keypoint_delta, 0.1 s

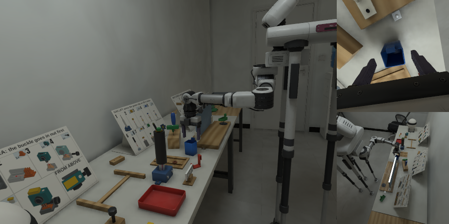R 98 415 1128, 0 100 2, 81 1 -59, 80. Base. Camera 517, -2 23 97, 100 7 0

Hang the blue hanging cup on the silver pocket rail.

R500504500
